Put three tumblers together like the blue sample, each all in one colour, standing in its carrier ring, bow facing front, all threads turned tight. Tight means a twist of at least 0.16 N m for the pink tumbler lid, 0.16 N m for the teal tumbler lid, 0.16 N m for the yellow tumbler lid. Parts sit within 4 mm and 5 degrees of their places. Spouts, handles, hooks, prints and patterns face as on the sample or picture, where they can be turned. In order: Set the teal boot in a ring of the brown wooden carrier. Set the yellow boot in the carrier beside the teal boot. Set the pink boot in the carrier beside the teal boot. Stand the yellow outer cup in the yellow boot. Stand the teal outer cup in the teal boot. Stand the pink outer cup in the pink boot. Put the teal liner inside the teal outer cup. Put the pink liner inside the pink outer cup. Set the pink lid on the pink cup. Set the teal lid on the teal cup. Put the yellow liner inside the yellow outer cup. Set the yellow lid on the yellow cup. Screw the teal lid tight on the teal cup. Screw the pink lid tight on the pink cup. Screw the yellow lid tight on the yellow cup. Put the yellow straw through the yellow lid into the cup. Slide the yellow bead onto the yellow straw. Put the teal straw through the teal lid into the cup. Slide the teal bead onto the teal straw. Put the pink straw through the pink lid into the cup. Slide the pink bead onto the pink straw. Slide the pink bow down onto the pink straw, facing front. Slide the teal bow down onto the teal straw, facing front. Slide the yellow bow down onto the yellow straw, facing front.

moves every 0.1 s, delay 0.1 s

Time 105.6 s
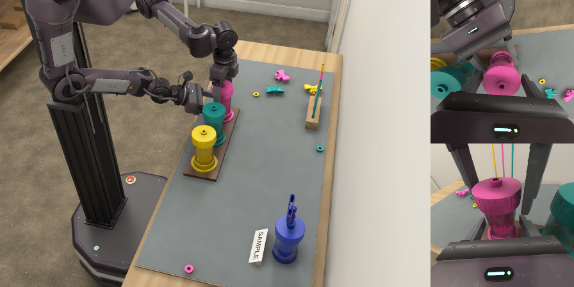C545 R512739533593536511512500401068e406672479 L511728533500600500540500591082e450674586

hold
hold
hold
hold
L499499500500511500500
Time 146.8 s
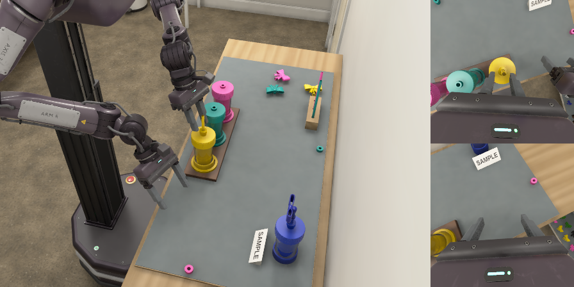C545 R480735432546582467442500419083e377650432 L494713480528594479441500419032e463672581

L508482545500495499500
L522485545500494498500
L532488541499494498500
L538489537499494498500
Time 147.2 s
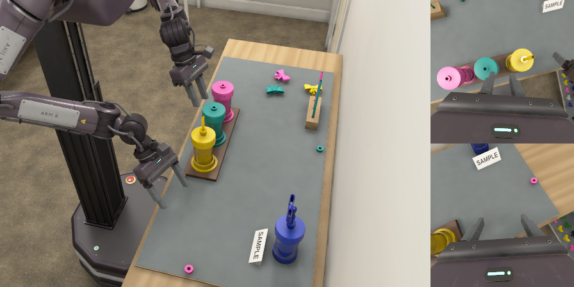C545 R480735432547582466442499418083e377650432 L497705499532593481447501415032e459671596

L541491533500494498500
L544492530500494497496
L545494528499494497500
L547495527499494498500
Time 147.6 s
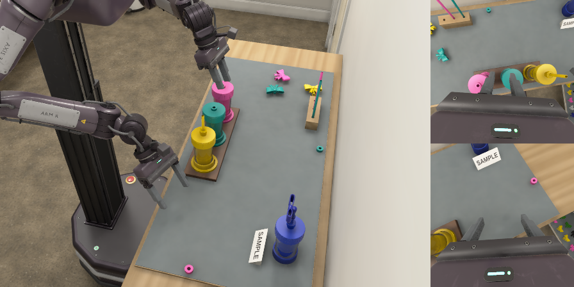C545 R480735432546582466442500418083e377650432 L514701514536592483455501411032e449671598

L549496525500494498500
L550497522500494497500
L551497519499494497500
L551498517498494497500
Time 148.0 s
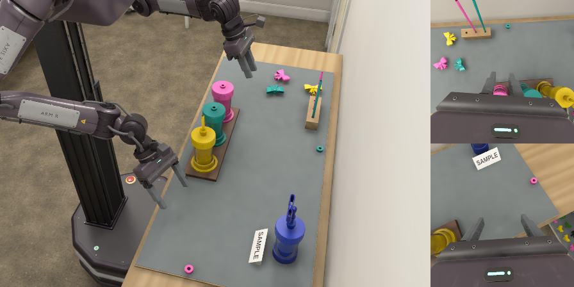C545 R480735432546582466442500418083e377650432 L536700525540590485463501407028e447673590

L551500514499494497500e529498486
L552501511499494497500e537495490
L553503507499494497500
L550506501498495498500
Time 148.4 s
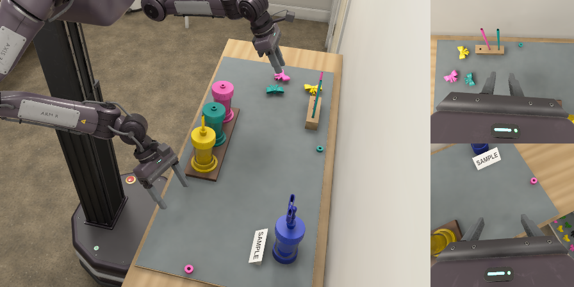C545 R480735432546582466442500418083e377650432 L559700531545589488472501404028e459673583

L544508495498495498500
L533508490499496498500
L521506490500497498500
L510503493
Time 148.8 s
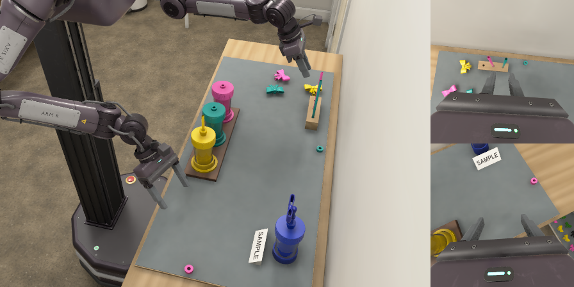C545 R480735432546582466442499419083e377650432 L579704530548587489479500402028e474668580

L502501497
hold
hold
hold
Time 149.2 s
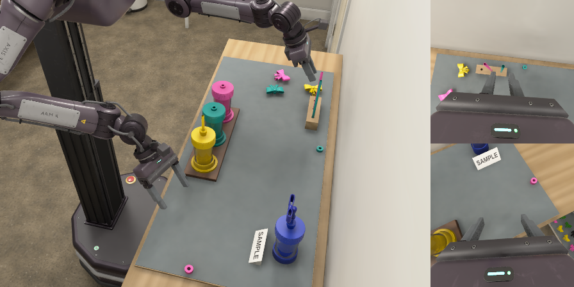C545 R480735432546582466442500418083e377650432 L581705528549587490480500402028e477667579

hold
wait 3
L498499500
hold
L499500501
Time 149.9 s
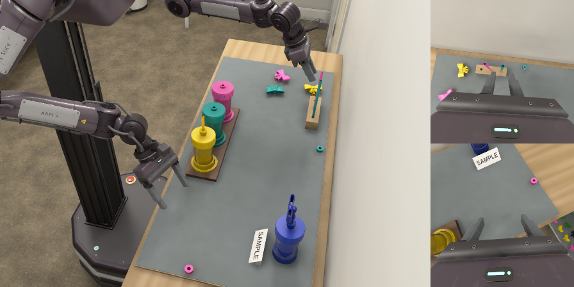C545 R480735432546582466442499419083e377650432 L581705528549587490480500402028e477667579

hold
L500501501
L504506500
L508512498
L510517497
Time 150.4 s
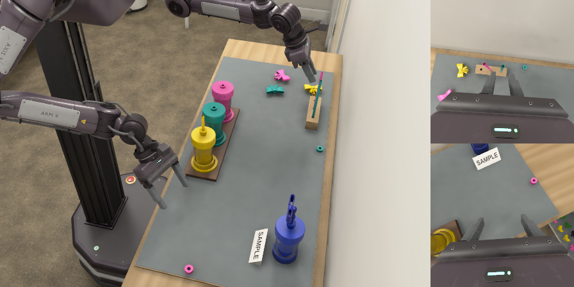C545 R480735432546582466442499418083e377650432 L582706528549587490480500402028e478667579

L510519498499500499471
L509516499
L506511500500500500500
L502505500
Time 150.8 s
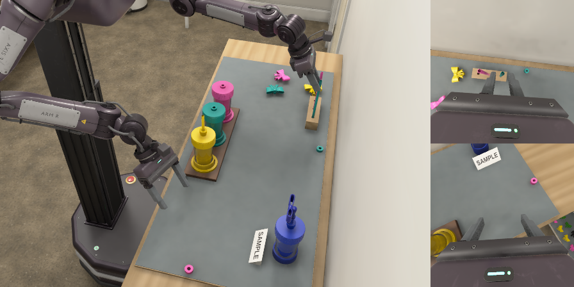C545 R480735432546582466442499419083e377650432 L587714526549586489480500402028e481665577

hold
hold
hold
L499489501
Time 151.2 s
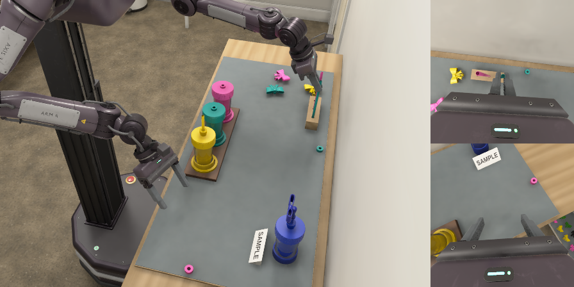C545 R480735432546582466442500418083e377650432 L588715526549586490480500402006e482665577

L498477501
L494464500498502498500
L487456500497504495500
L476453498497506494500
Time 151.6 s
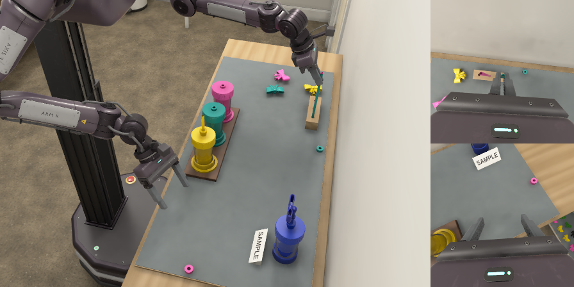C545 R480735432546582466442499418083e377650432 L587707526550586488479499402006e480665577

L466458496497507494500
L460463494498507495500
L457467493498507496500
R500500501 L453472491499507497500
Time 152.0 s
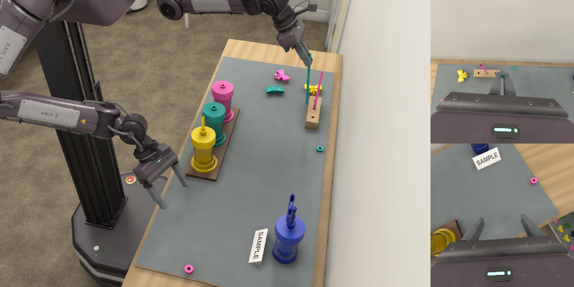C545 R480735432547582466442499418083e377650432 L573688524556580480469498405006e469670579

L451476490500507498500
L449479489500507499500
L448482489500507500500
L447486488501507500500
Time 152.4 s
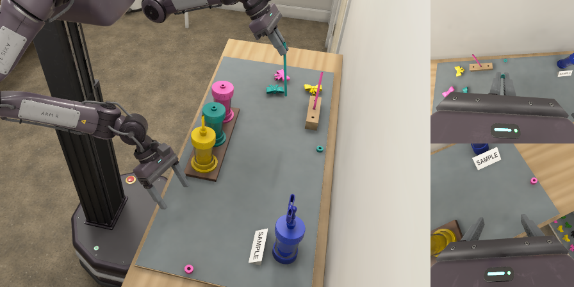C545 R480735432546582466442499419083e377650432 L552677519556578473459498409006e456673581

L446490487502507501500
L445494487502507503500
L445497487502508504500e487500507
L449501486503508504500e490500504
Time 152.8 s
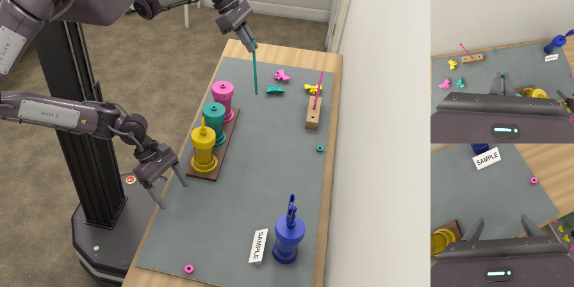C545 R480735432546582466442499419083e377650432 L529672513552580470450500413006e449674587

L455505487504507504500
L465507490503506505500
L474508493502505505500
L481507495502504504500
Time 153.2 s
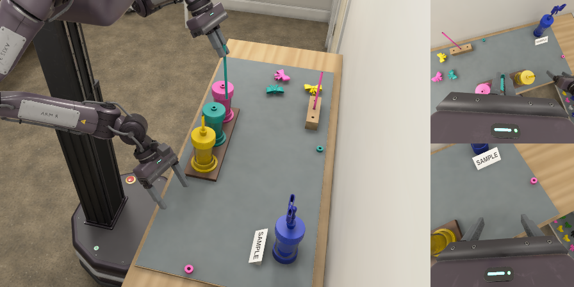C545 R480735432546582466442499418083e377650432 L510673507544584469441501419006e446674589

L487506497502503502500
L493504499
L498501501500500501500
hold
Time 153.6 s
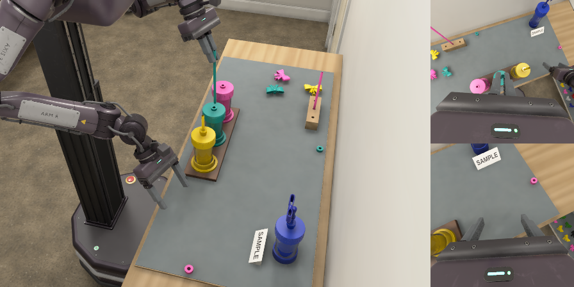C545 R480735432546582466442500418083e377650432 L505676505540586469438500422006e444674589

hold
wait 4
L499500501
hold
L498502501
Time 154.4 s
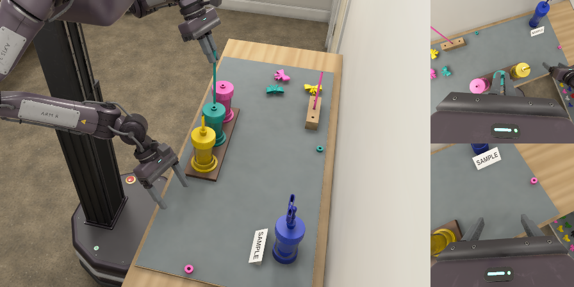C545 R480735432546582466442500419083e377650432 L505676505539587469438500421006e443674588

L498504501
L498506502
L499506502
L499506501
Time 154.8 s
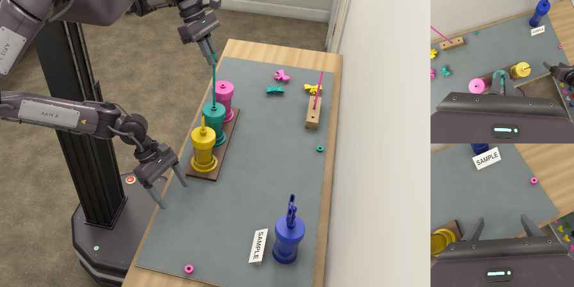C545 R480735432546582466442500418083e377650432 L504678505539587469438500421006e444673590

L499505501
L499505501
L499505501
L499503501
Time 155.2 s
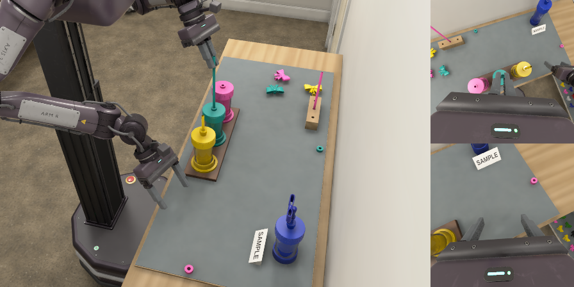C545 R480735432546582466442500418083e377650432 L504681505539587469438500421006e445673592

hold
hold
L500510501
L500521501
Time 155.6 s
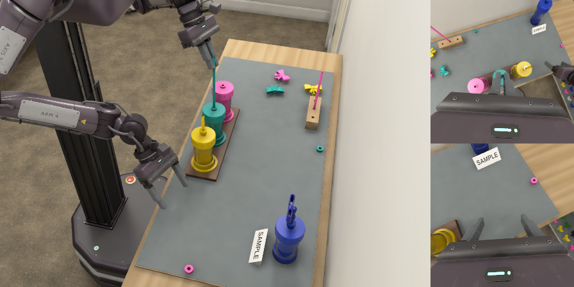C545 R480735432546582466442499418083e377650432 L504681505539586469438500421006e446673593

L499531501
L499537501
L500541501
L500541501
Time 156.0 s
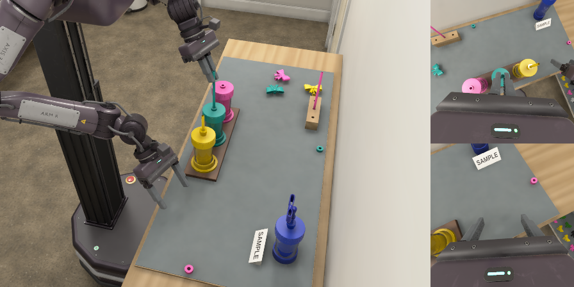C545 R480735432546582466442499418083e377650432 L504695505540586469438500421006e454670603

L499535501
L499528501
L499521501
L499515501e512494503
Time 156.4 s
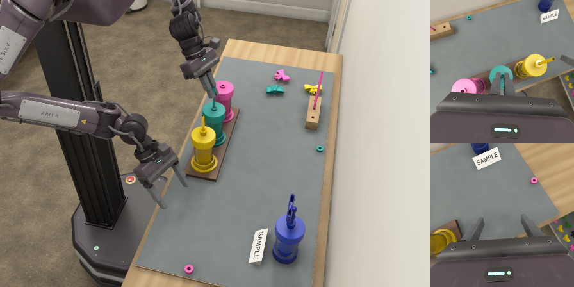C545 R480735432546582466442499419083e377650432 L504708505539586469438500421006e465664610

L499508501
hold
hold
R503490503500497500500 L499502501500500500518
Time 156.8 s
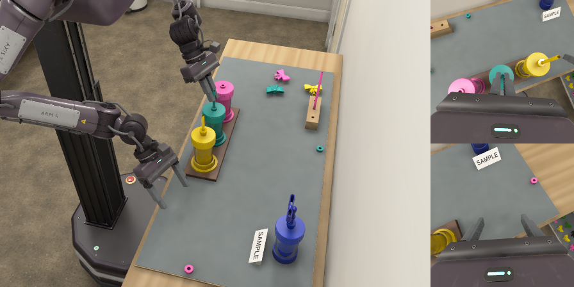C545 R480735432546582466442499418083e377650432 L504710505540586469438500421006e469662611

R507480505501494500500 L499501501
R518472510501492500500e503494488
R529468517501489500500
R537470521502487499500
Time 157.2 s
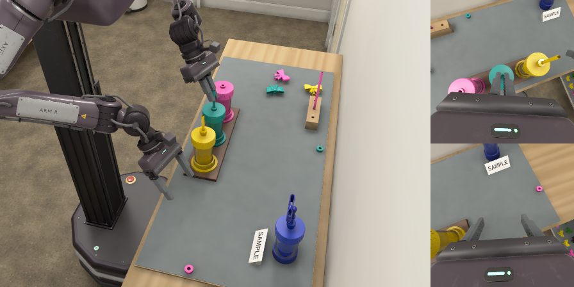C545 R486726436550582472451501413083e377648429 L504710505540586469438500421010e469662611

R540475524502487499500 L500499500
R543478525501487499500
R544480527501487498460 L498498502
R544483527501487498460 L495491504
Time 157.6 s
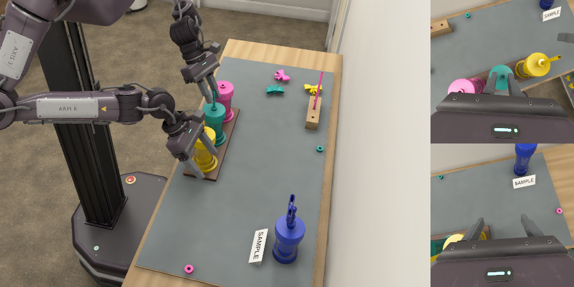C545 R504715446555582484469503405083e386655430 L504710505539586469438500421024e469662611

R545485527501487498460 L493483508
R546486526501487497462 L494476513500499499500
R545487527501487497500 L499473518499499498500
R545488527501487497500 L512477527497498496500
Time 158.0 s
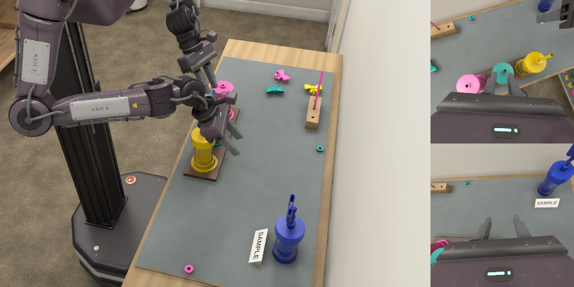C545 R524709458560580497488505401043e402665437 L502702509540586468439500421024e465662614

R545489527501487497500 L525483534497497495500
R546490528500487496500 L533488536497497494500
R546491527500487496500 L536493536496497494500
R546492526501488495500 L537495536496497494500
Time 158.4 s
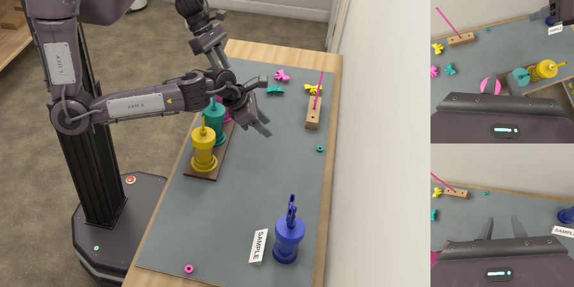C545 R545705470563577510509505401040e422670443 L514696524548581466442501419024e456657624

R546493526501488495500 L537496536496497494500
R545494526500488495500 L538498535497497494500
R545495526500488494500 L539499535497497494500
R545498525500488494500 L538499534496497494500
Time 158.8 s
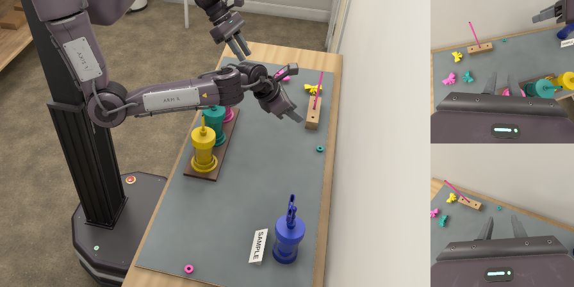C545 R566702483565572522528505404040e442668448 L531695540556575464445501416024e455647635

R544499525500488494500 L537500534496497494500e504478514
R541502523500490494500 L537501534496497495500
R535506519500491494500 L537501533496498495500
R524509512500493496500 L534502531496498495500
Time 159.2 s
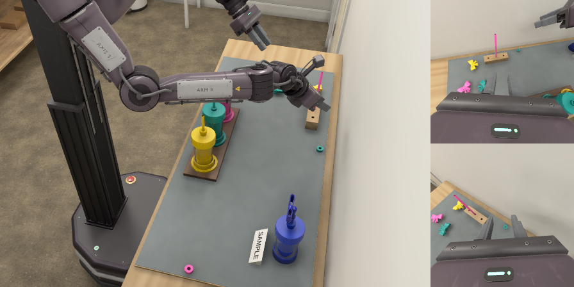C545 R585703494566567534544502410040e460660454 L548695555564567462449500414024e456637642

R512509505500496497500 L529502527497498495500
R503506501 L520501520498498496500
L511500512
L504500506500499499500
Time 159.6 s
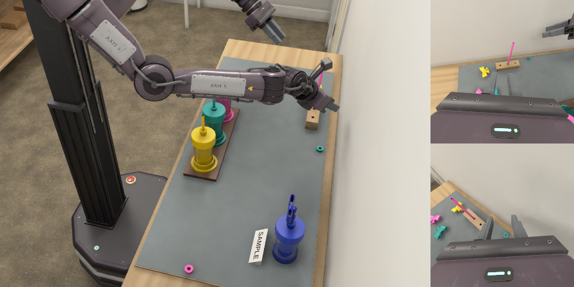C545 R591706498566565538549500413040e468655457 L560696567568562461451499413024e456635643

hold
hold
hold
hold
hold
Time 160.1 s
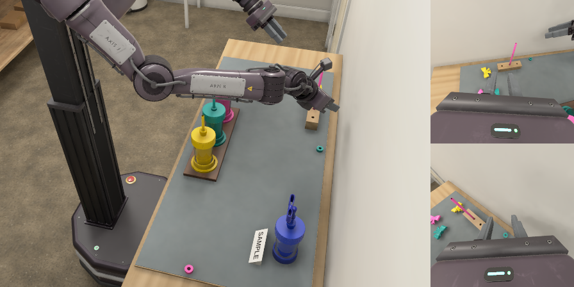C545 R590706497567564537549500413040e468655457 L560697568569562462452500412024e456635643

R498499498 L498498498
R497499498
hold
L498499499
hold
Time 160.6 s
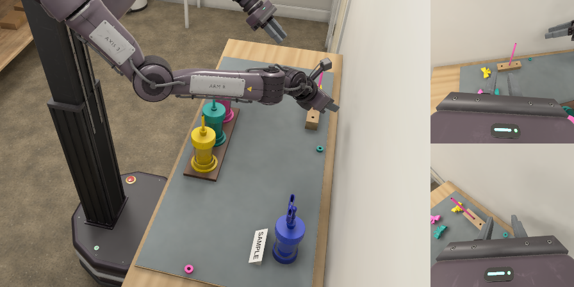C545 R590706497567564537549500413040e468655457 L560696567569562462452500412024e456635643

hold
R499500499 L498501500
R499504499e504503499 L498505500e501507499
R498511499e503511499 L499511499e502514499
R498518499e503516500 L499517499e502520499
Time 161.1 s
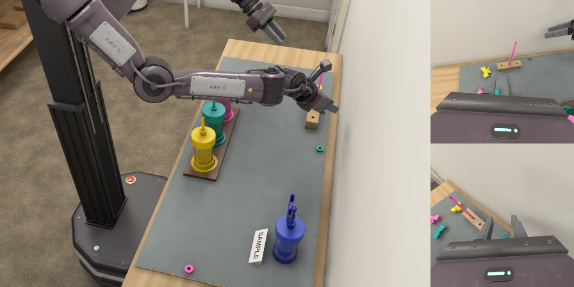C545 R590708497567564537549500413040e468656457 L560698567569562462452500412024e456636643

R499522499e504517502 L499522500e500524498
R499523499e504518503 L498524500e500525497
R498520499e503518502 L498521499e501523498
R498519499e503518501 L498518499e501522499
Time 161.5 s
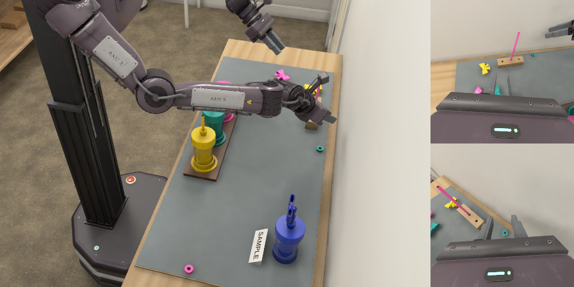C545 R590718497567565537549500413040e468664457 L560709567569562462452500412024e456645643

R498520499e503518501 L498520499e501523498
R498519500e503518501 L499519500e501522499
R498518500e503518501 L499518500e501521499
R499518499e503517501 L499518499e501521499
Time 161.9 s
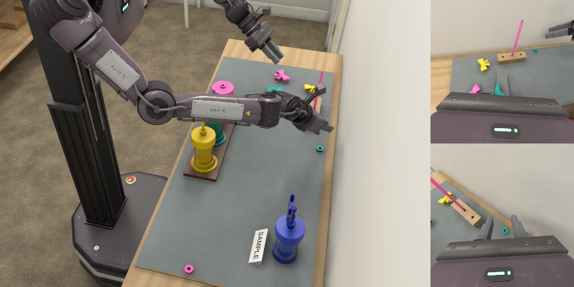C545 R590727497567564537549500413040e468673457 L560717567569561462452500412024e456654643

R499518499e503517502 L498518499e501521499
R498518500e503518502 L499518499e501522499
R498518500e503518501 L499518500e501522499
R498518499e503518501 L498519500e501522499
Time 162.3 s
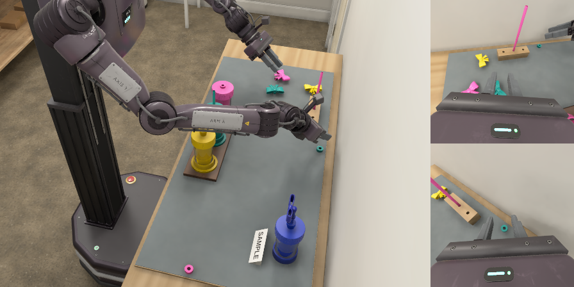C545 R590736497567564537549500413040e468682457 L560726567569562462452500412024e456663643

R499517499e503518501 L498518499e501521499
R498514499e502518500 L499514499e502519500
R499508499e502513500 L499507500e502513501
hold
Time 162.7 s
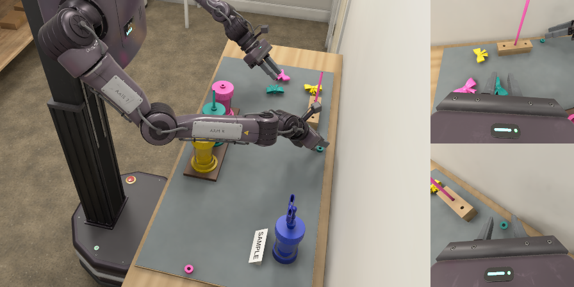C545 R590743497567564537549500413040e468691456 L560734567569561462452500412024e456671643

hold
hold
hold
L499500499
R498502500
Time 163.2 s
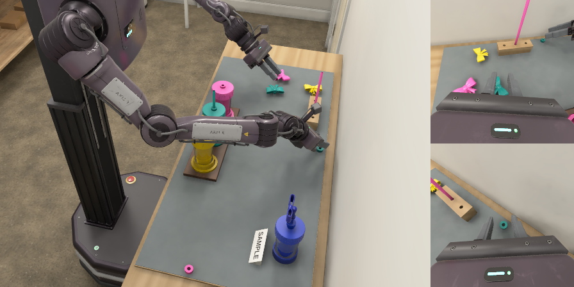C545 R590744497567564537549500413040e468692456 L560734567569562462452500412024e456672643

R498510499
R499517499500500500471
R499517499
R498512499
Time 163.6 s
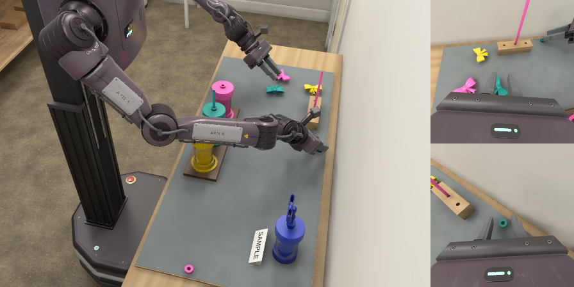C545 R590748497567564537549500413040e469692457 L560734567569562462452500412024e456672643

R498506499
hold
hold
hold
